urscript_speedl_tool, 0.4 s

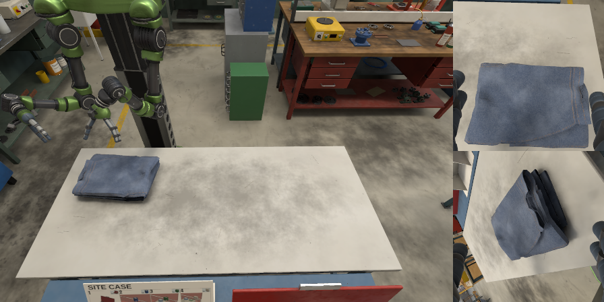R -889 834 791, 57 71 -41, -57 71 42, 126, tips 0 -75 145, 12 74 147, -12 74 146. L -556 761 716, -5 81 -59, -100 0 8, 126, tips 0 76 146, 12 -74 147, -12 -74 147. Base. Camera 1114, 1 76 65, 100 -1 0

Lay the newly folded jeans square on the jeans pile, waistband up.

speedl(in_tool([-0.001, -0.002, 0.001, 0.00, 0.00, 0.00]), a=5) # right
rq_move(0) # right
set_thumb([0.000, 0.000, 0.000]) # right
set_index([0.000, 0.000, 0.000]) # right
set_middle([0.000, 0.000, 0.000]) # right
speedl(in_tool([0.000, -0.003, 0.002, 0.00, 0.00, 0.00]), a=5) # left
rq_move(0) # left
set_thumb([0.000, 0.000, 0.000]) # left
set_index([0.000, 0.000, 0.000]) # left
set_middle([0.000, 0.000, 0.000]) # left
set_base([0.000, 0.000, 0.000])
